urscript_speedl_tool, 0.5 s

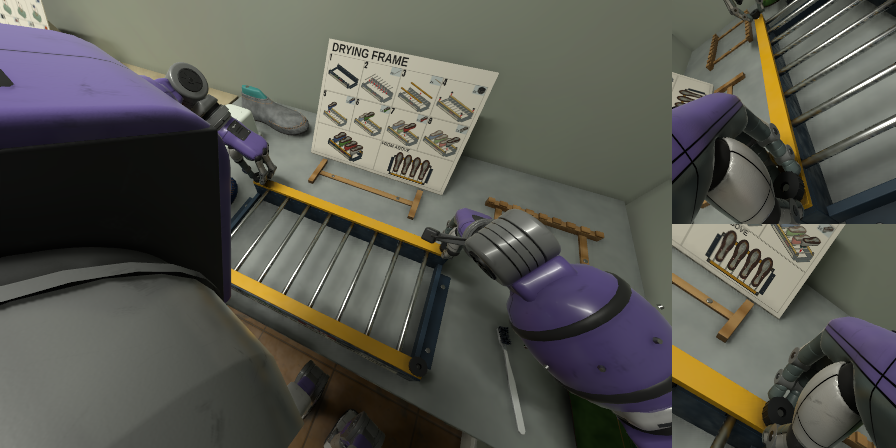R 232 449 232, -1 100 1, 43 0 90, 19, tips 15 28 124, 24 62 125, 7 62 126, -10 42 56. L -197 450 431, 1 100 0, -95 1 30, 19, tips 13 -30 124, 25 -63 126, 6 -64 125, -10 -42 56. Base. Head 40 57. Camera 539, 0 84 54, 100 0 0

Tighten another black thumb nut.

speedl(in_tool([-0.001, 0.000, -0.002, -0.01, -0.01, 0.53]), a=5) # right
rq_move(244) # right
set_thumb([0.000, 0.000, 0.000]) # right
set_index([0.000, 0.000, 0.000]) # right
set_middle([0.000, 0.000, 0.000]) # right
set_ring([0.000, 0.000, 0.000]) # right
speedl(in_tool([-0.001, 0.002, 0.000, 0.00, 0.00, 0.50]), a=5) # left
rq_move(245) # left
set_thumb([0.000, 0.000, 0.000]) # left
set_index([0.000, 0.000, 0.000]) # left
set_middle([0.000, 0.000, 0.000]) # left
set_ring([0.000, 0.000, 0.000]) # left
set_base([0.000, 0.000, 0.000])
set_head([0.00, 0.00])
